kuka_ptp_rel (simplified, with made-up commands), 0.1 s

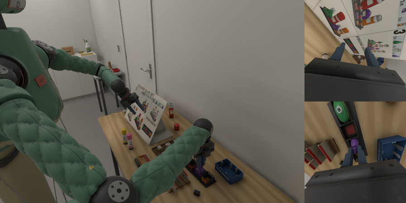R joints 56 42 -71 88 -115 84 -59, 824 -260 70, 0 0 -100, 98 21 0, 15. L joints 47 55 -73 137 -150 83 143, 582 168 181, 50 -7 -86, 77 -41 48, 60. Torso joints 810. Base. Camera 500 -892 756, 15 89 -44, 98 -20 -7

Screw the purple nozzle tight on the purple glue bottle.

R: PTP_REL {A1 -0.46, A2 -0.26, A3 0.63, A4 -0.11, A5 -0.64, A6 0.49, A7 6.82}
R: GRIP(0.0)
